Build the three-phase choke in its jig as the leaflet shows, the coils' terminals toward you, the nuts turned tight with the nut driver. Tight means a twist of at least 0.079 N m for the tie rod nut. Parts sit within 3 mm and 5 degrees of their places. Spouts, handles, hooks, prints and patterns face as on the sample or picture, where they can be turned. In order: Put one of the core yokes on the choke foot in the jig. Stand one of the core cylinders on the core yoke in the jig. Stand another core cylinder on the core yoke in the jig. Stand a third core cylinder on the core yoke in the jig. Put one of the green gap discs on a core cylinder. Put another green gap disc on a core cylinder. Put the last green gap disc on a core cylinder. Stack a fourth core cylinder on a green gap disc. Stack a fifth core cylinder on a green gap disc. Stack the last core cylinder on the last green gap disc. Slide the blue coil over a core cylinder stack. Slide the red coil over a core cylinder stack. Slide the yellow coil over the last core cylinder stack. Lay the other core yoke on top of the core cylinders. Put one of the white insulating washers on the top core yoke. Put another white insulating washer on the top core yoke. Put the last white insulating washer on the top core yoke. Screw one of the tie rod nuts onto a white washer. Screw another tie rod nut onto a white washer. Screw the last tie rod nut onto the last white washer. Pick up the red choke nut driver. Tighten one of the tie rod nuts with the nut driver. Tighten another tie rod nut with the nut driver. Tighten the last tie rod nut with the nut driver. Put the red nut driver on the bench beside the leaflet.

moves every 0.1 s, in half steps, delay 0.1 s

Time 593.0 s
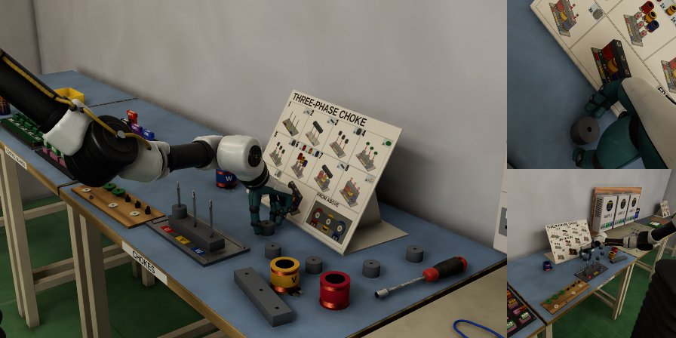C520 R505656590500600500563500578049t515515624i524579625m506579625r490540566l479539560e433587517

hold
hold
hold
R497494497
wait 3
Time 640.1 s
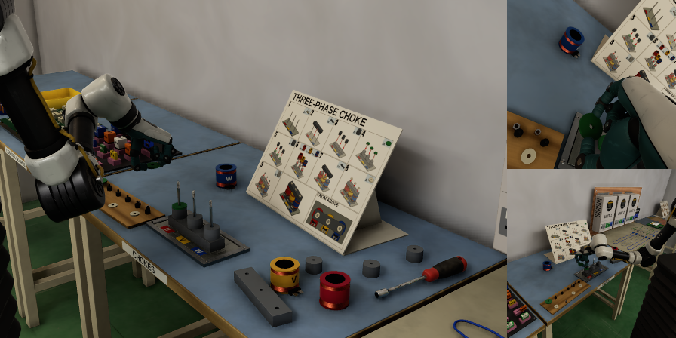C520 R442631609499600500587500550015t517525606i518567608m506544566r490541560l478540554e420605519

R555484433497538499500
R552488437497538499500
R550492440499538498500
R547498444500538500500
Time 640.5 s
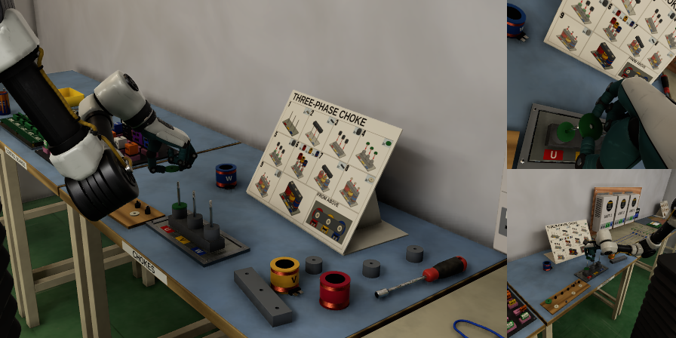C520 R456628594500600500598500521015t517525606i518567608m506544566r490541560l478540554e440596509

R544502447498538501500
R540506453498536501500
R533510461499532498500
R524512471499528498500
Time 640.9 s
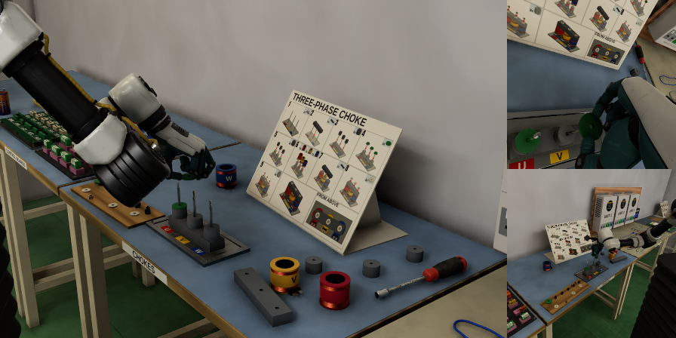C520 R465629584499600500600501498015t517525606i518567608m506544566r490541560l478540554e449589504

R512506483500516500500
R502500495500506500500
hold
hold
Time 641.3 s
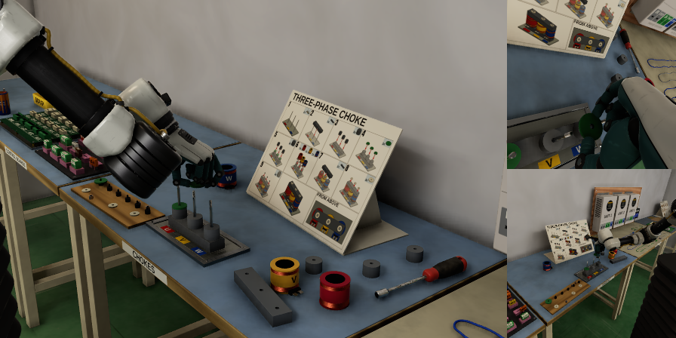C520 R468631580500600500599500484015t517525606i518567608m506544566r490541560l478540554e453586503

hold
hold
R497498503
hold
hold
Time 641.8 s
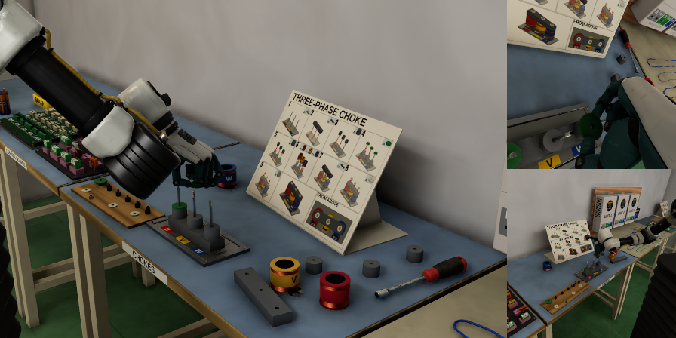C520 R468631580500600500599500485015t517525606i518567608m506544566r490541560l478540554e452586503

hold
R492508510
R487516519
R485518520
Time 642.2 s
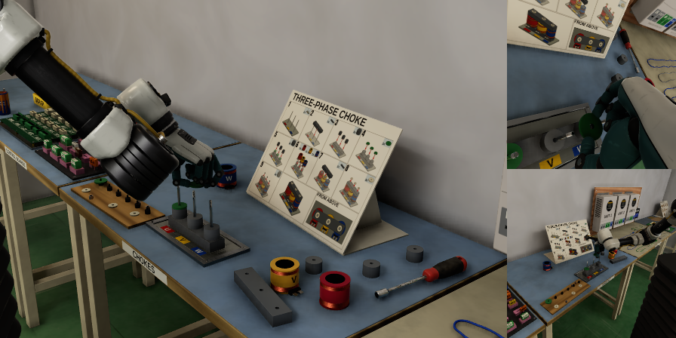C520 R468631581500600500599500484015t517525606i518567608m506544566r490541560l478540554e450588504

R489514514
R493510508
R496508502
hold
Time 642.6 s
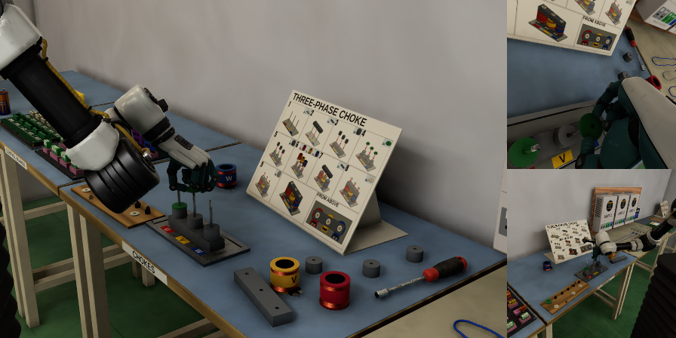C520 R466635584500600500599500485015t517525606i518567608m506544566r490541560l478540554e443594507

R497500499
hold
hold
R498508501
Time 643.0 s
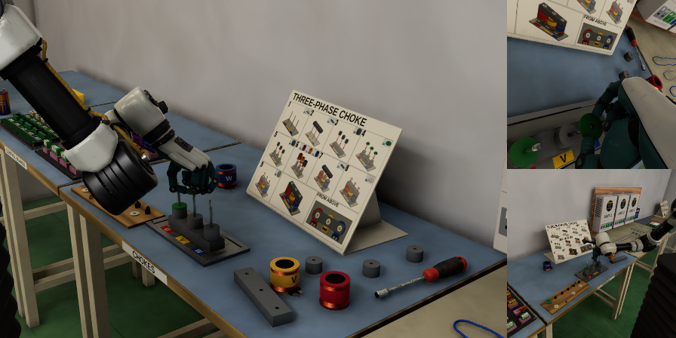C520 R466636584500600500599500485015t517525606i518567608m506544566r490541560l478540554e443594507

R498518501
R498526501
R498528501
R497530499
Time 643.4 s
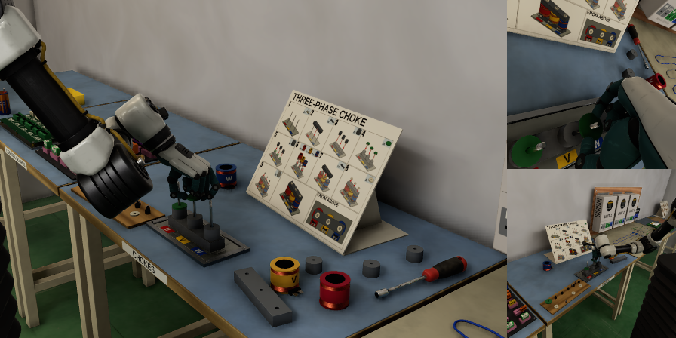C520 R466641584500600500599500485015t517525606i518567608m506544566r490541560l478540554e441596506

R498530501
R498530501
R498530501
R497522499
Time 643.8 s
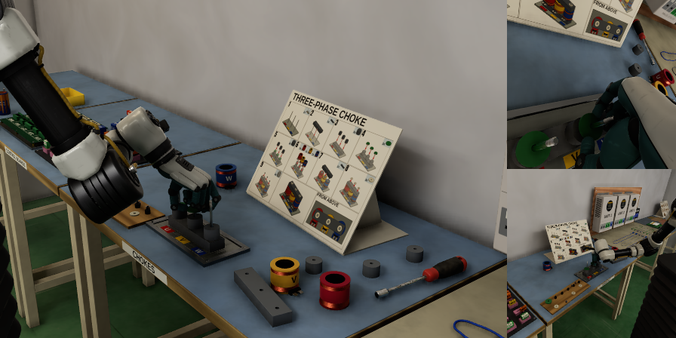C520 R466647584500600500599500484015t517525606i518567608m506544566r490541560l478540554e437598506

R497516499
hold
hold
Rt500501499i500497499r500501499
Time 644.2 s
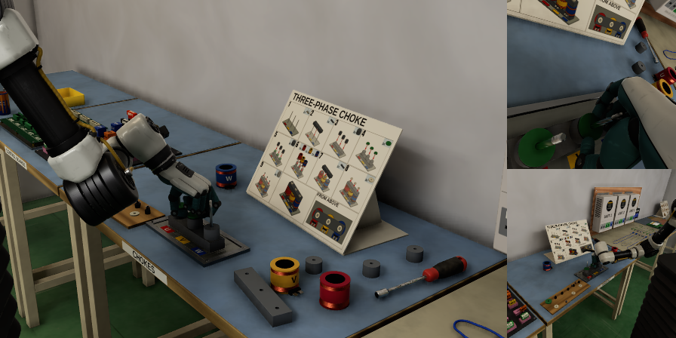C520 R466650584500600500599500485015t517525607i518567607m506544566r490541560l478540554e435599506

Rt500501500i500499500r500500499
Rt500499500i500501500r500499500
R497502499t500497500i500503500r500500501
Rt499494500i499505500
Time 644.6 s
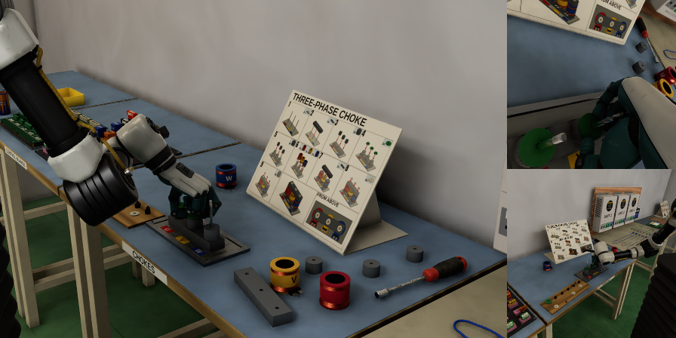C520 R466651584500600500599500485017t517524607i517568607m506544566r490541559l478540554e435599506

Ri499506500m500500504r500500502l500500502
Rt500498500m500500506r500499504
Ri500502500m500500506r500499505
Rr500500503l500500502
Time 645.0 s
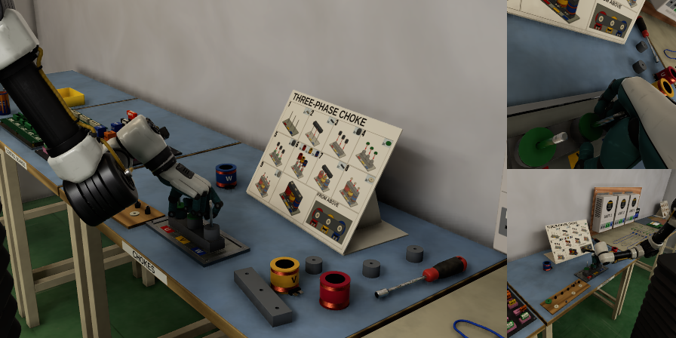C520 R466651584500600500599500485025t516519607i517574607m506544571r490540563l478540556e435599506

Rm500500502r500500502
Rl500500502
Rr500500501
hold
R498494501t499498500i499502501l501499502
R498480501
R498460501i500501500
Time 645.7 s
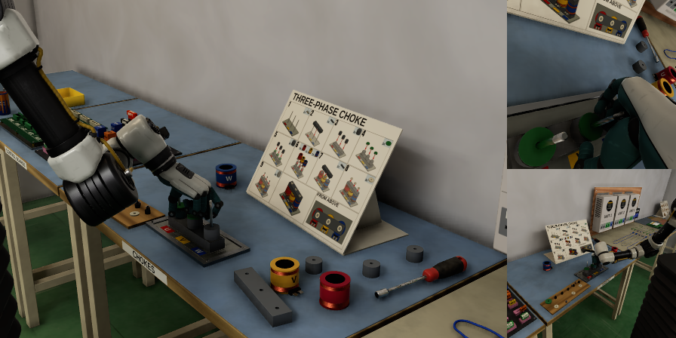C520 R466650584500600500599500485026t516518607i516576608m506544574r490540566l479540559e435599506

R498438501
R496422502500498500500
R490418511500490500500
R479424523498480501500
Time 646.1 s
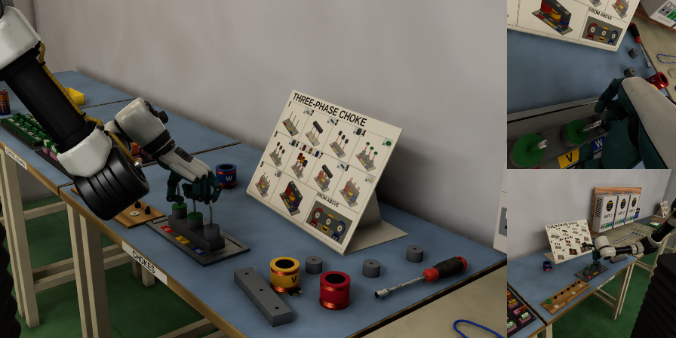C520 R466639584500600500599500485027t516517607i516576608m506544574r490540566l479539560e440596506

R465442538498472501500
R455458551500466500500
R448474559500462500500
R445482562500460500500
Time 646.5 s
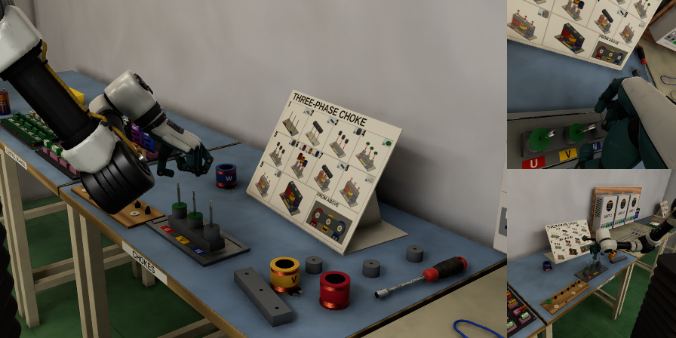C520 R460627591500600500600500504027t516517607i516576608m506544574r490540566l479539560e439596511

R440492567500462500500
R437500570500462500500
R434508572500460500500
R434512572502462499500
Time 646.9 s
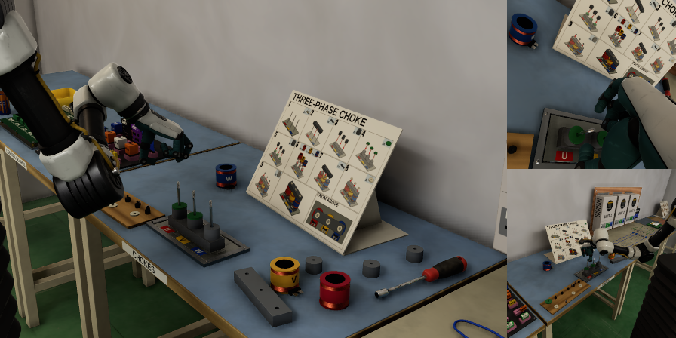C520 R446626606499600499594501534027t516517607i516576608m506544574r490540566l479539560e420604523

R431516575502462499500
R430522578502462499500
R430526578501460502500
R431530575501460502500
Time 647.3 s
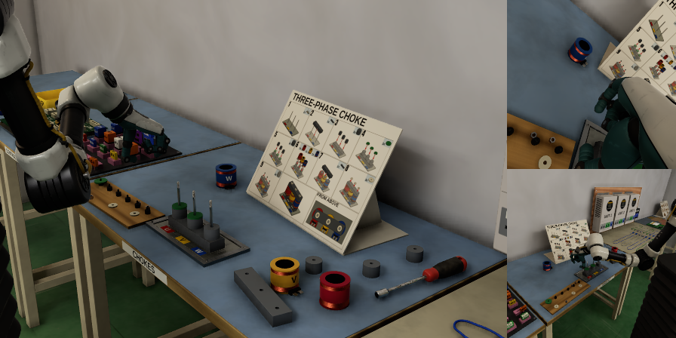C520 R434629620500600499583500556027t516517607i516576608m506544574r490540566l479539560e409605530

R433532575503462501500
R432536573502462499500
R434536572502462499500
R438536568501462502500
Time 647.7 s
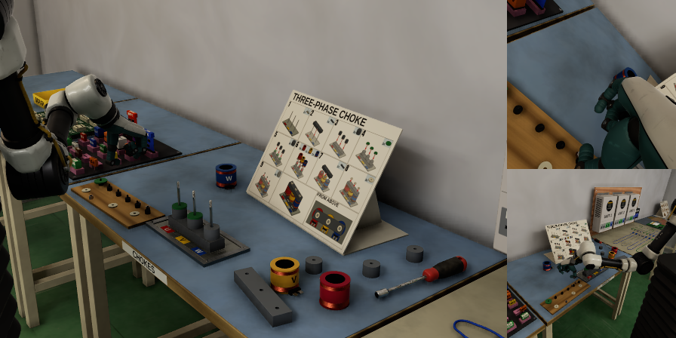C520 R420637637500600499563501577027t516517607i516576608m506544574r490540566l479539560e398603539

R441538564501462502500
R444538561503462501500
R449536556503462501500
R453532550501464502500
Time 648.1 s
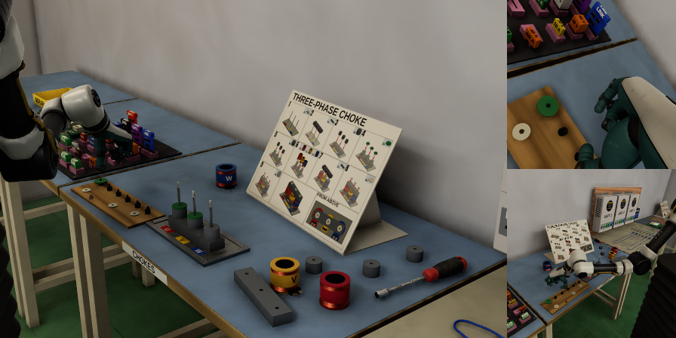C520 R407645651500600499540501592027t516517607i516576608m506544574r490540566l479539560e392598548

R465526538501468502500
R475518527503474501500
R488510512
R496500502500496500500
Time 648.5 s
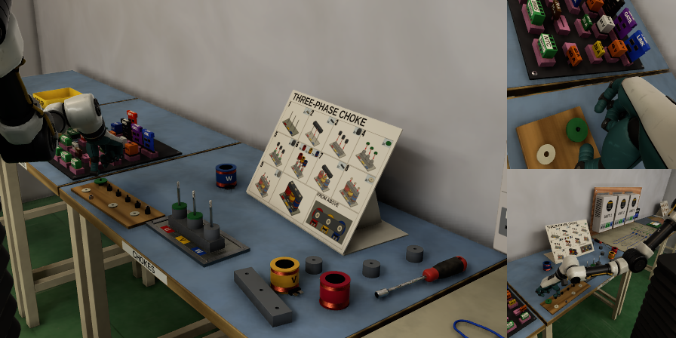C520 R399651660500600500517500599027t516517607i516576608m506544574r490540566l479539560e390592557

hold
hold
hold
hold
hold
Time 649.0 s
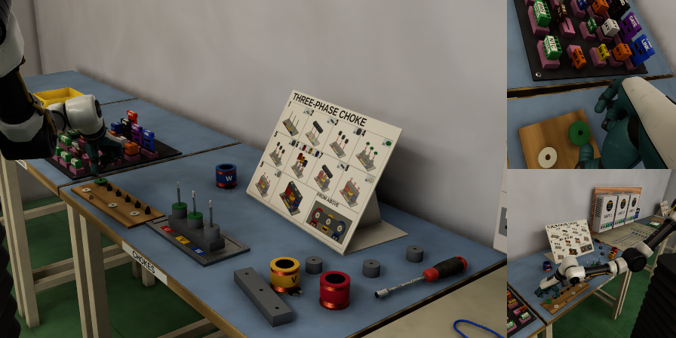C520 R399652660500600499515501599027t516517607i516576608m506544574r490540566l479539560e390592558

hold
R500496496
hold
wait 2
R497510499
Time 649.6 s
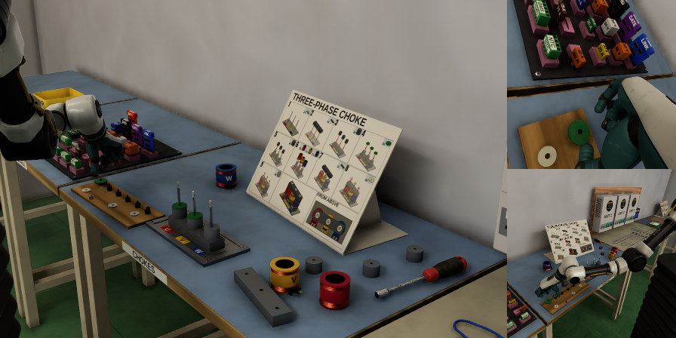C520 R399652660500600499515501599027t516517607i516576608m506544574r490540566l479539560e390592557

R497524499
R497530497
R497524497
R498518496
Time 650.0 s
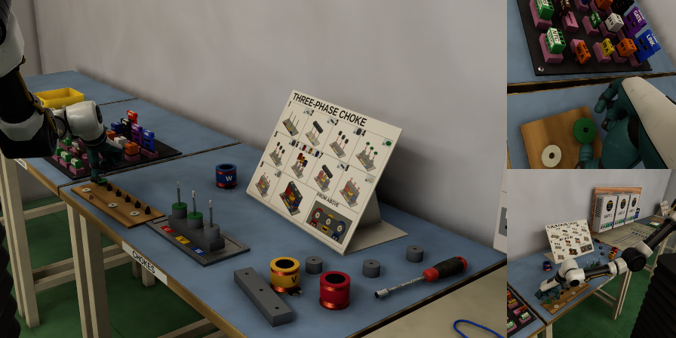C520 R399656660500600499515501599027t516517607i516576608m506544574r490540566l479539560e390591558

R499512498502500499500
hold
hold
hold
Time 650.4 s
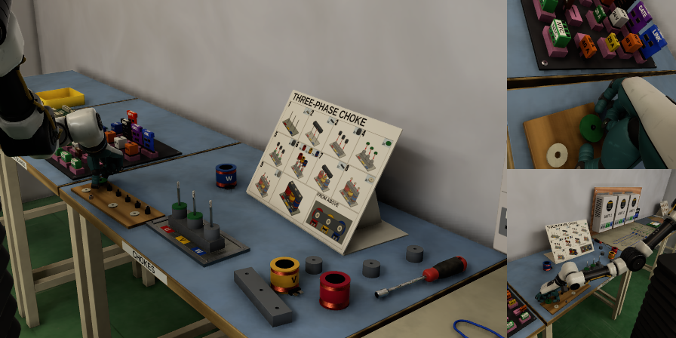C520 R399660660500600500515500599027t516517607i516576608m506544574r490540566l479539560e390591559

hold
Rt501505500i500495500
hold
Rt501505500i500495500
Ri501495500
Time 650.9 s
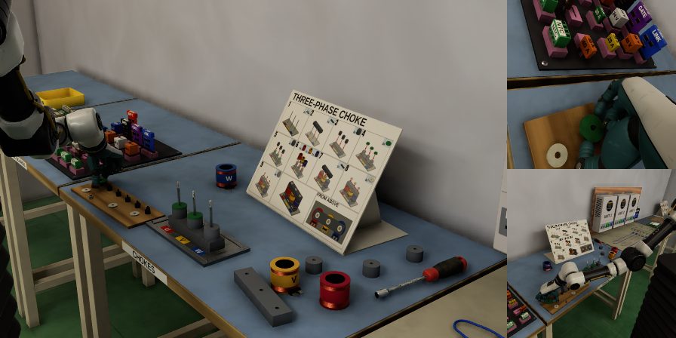C520 R399659660500600500515500599020t516522607i517571608m506544574r490540566l479539560e390591559

Ri500495500
Rt500499499i501495500
Rt500500499i500499499
Rt500503499i500499499m500500498r500500498l500500498
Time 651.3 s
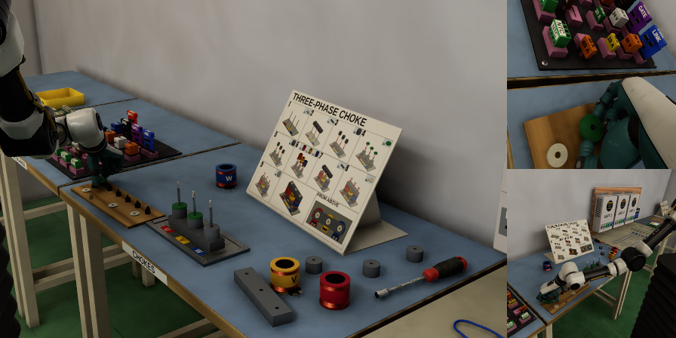C520 R399659660500600500515500599018t517522606i517567608m506544574r490540566l479539560e390591559

Rm500500497r500500497
Ri500497499m500500497r500500497l500500497
Rt500502499m500500497r500500497
Rm500500497r500500497l501500498
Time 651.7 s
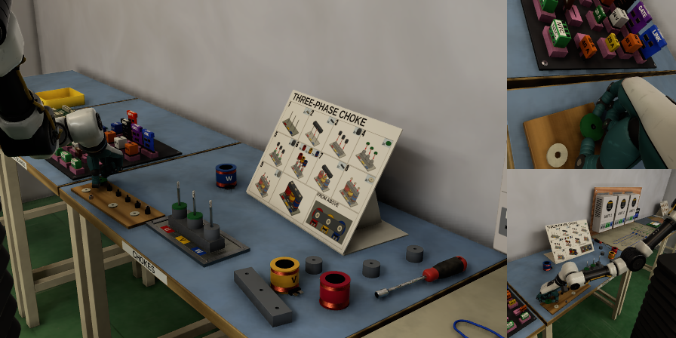C520 R399659660500600500515500599016t517524606i517567607m506544571r490540563l479539557e390591559

Rm500500497l501501498
Rm500500497r500501498l500501498
hold
hold
R499490498r499501499l500500499
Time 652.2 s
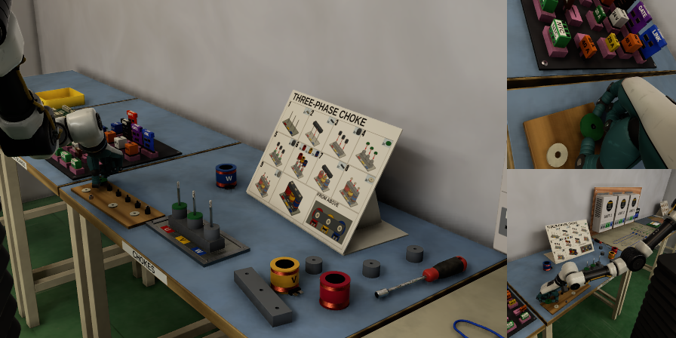C520 R399659660500600500515500599016t517525606i517567607m507544566r490541560l479540554e390591559

R499482498
R499476498
R498472496
R498468496
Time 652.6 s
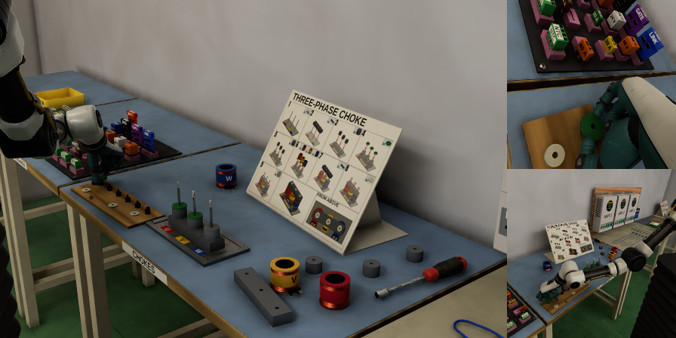C520 R399657660500600500515500599016t517525606i517567607m507544566r490541559l478540554e390591558

R497466499
R497476499
hold
hold
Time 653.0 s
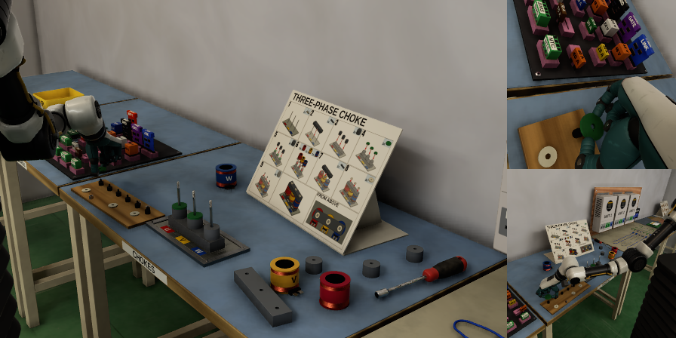C520 R399652660500600500515500599016t517525606i517567607m507544566r490541559l478540554e390592557

hold
R499480498
R499464498
R499458498
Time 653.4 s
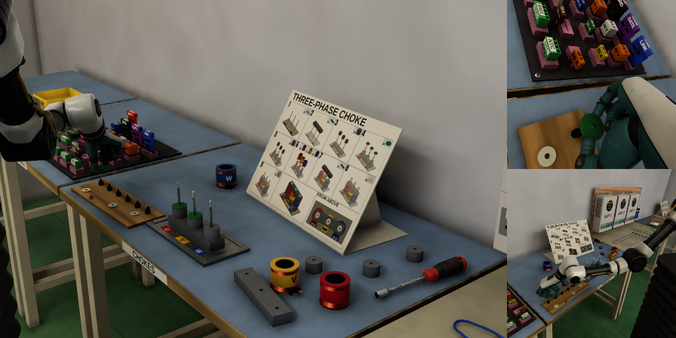C520 R399648660500600500515500599016t517525606i517567607m507544566r490541559l478540554e390593557

R498464496
R499478498
R499490498
hold
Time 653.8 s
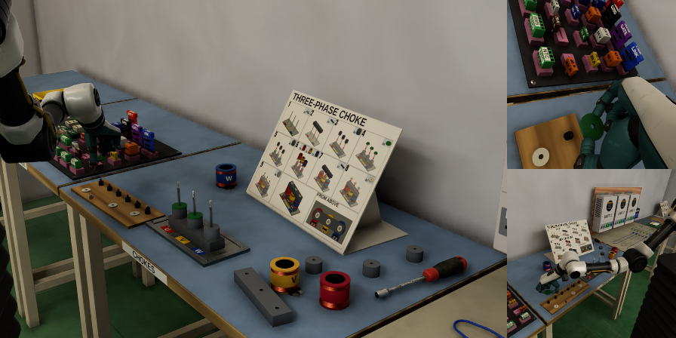C520 R399644660500600500515500599016t517525606i517567607m507544566r490541559l478540554e390593556

hold
hold
B498497500
B493493500
B488487501
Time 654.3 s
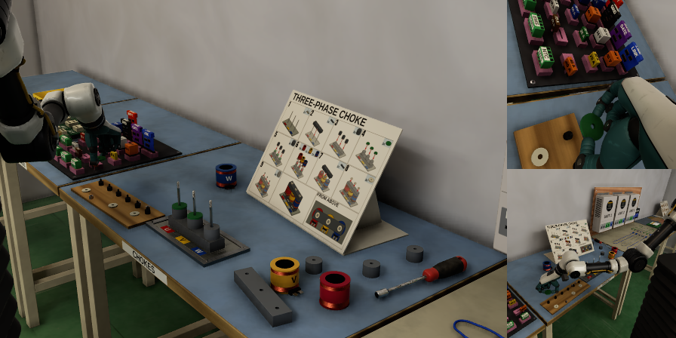C520 R400644660500600500515500599016t517525606i517567607m507544566r490541559l478540554e392593555

B484482501
B480477501
B476473501
B472469502
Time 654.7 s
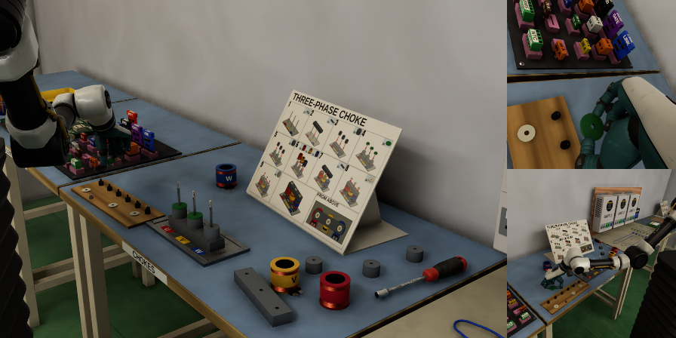C520 R408644653500600500515500599016t517525606i517567607m507544566r490541559l478540554e398593550

B471468502
B470466502
B468465501
B468465502
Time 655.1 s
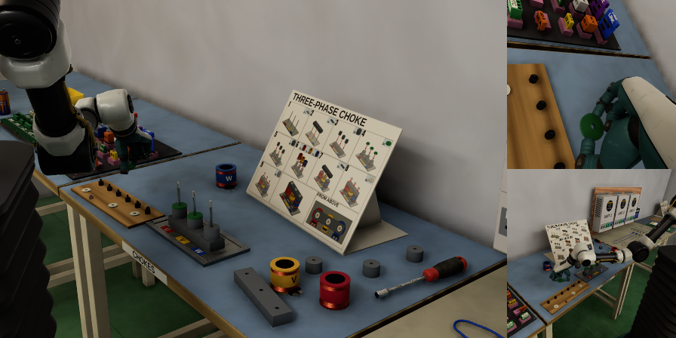C520 R423644642500600500514500599016t517525606i517567607m507544566r490541559l478540554e413593540

B469465502
B470467502
B472469501
Rt501501500i501496499 B476472501
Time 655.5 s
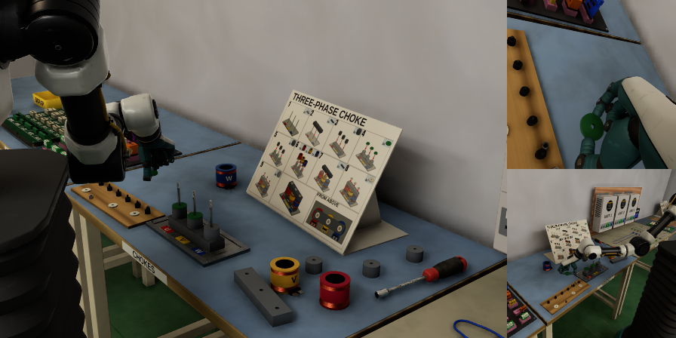C520 R438644631500600500513500599016t517525606i517567607m507544566r490541559l478540554e429593528

B479476501
B483481501
B486486501
B491490501
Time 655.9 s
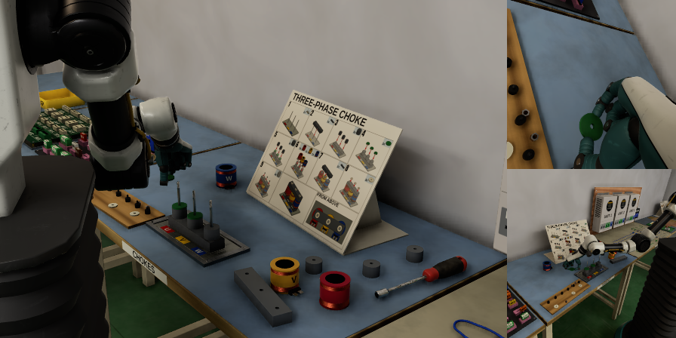C520 R448644624500600500513500599016t518524607i518567607m507544566r490541559l478540554e440593521

hold
hold
hold
hold
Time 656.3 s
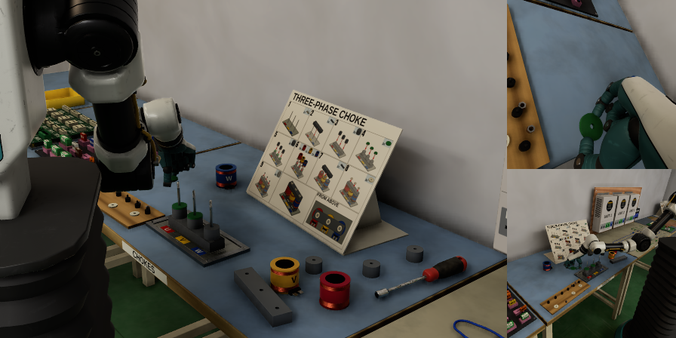C520 R449644622500600500513500599016t518524607i518567607m507544566r490541559l478540554e443593519

hold
hold
hold
hold
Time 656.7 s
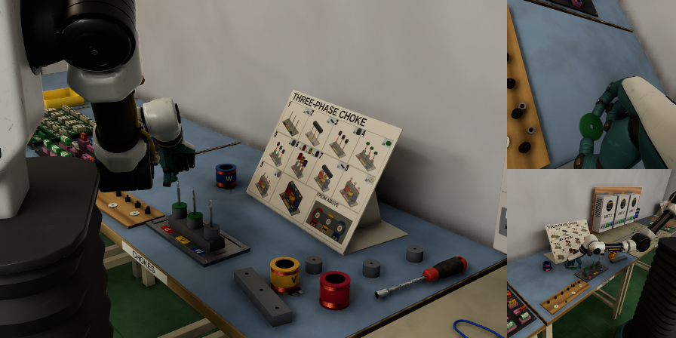C520 R450644623500600500513500599016t518524607i518567607m507544566r490541559l478540554e443593519

hold
hold
R504480489
R511460480
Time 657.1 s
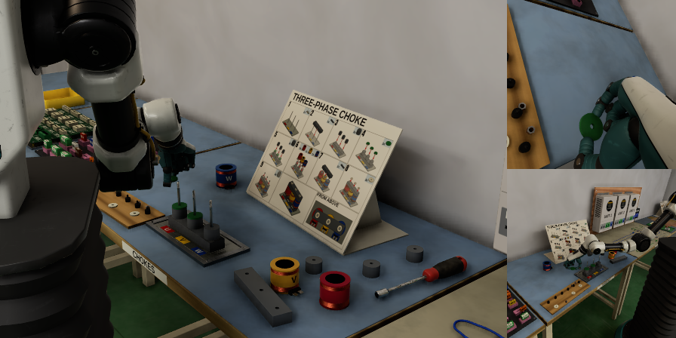C520 R450643622500600500513500599016t518524607i518567607m507544566r490541559l478540554e443593518

R522440461
R530430445
R540434429500502500500
R548446417t498502499
